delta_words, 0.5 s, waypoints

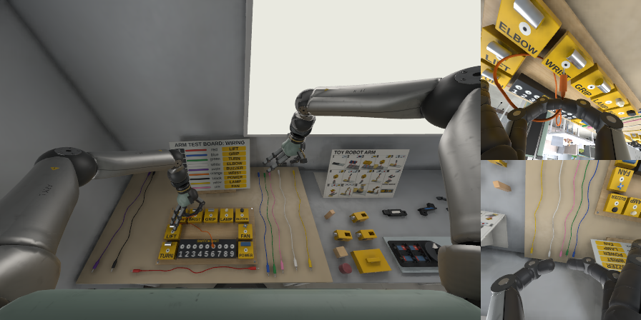R 214 556 461, 0 100 0, -97 0 -25, 16, tips 0 -18 129, 23 103 129, 0 16 130, -23 103 129. L -215 750 305, 20 90 -39, 78 9 62, 0, tips 0 9 130, 23 -104 128, 0 -4 131, -23 -104 128. Base. Head 0 49. Camera 843, 0 75 66, 100 0 0

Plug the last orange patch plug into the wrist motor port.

R right 0 tipaway 0 open 1t500500500i500500500m500500500r500500500 L left 2 down 5 away 2 tipnear 3 cw 2 tipright 5 open 1t500484488i500500500m500524480r500500500 B500500500 E501500
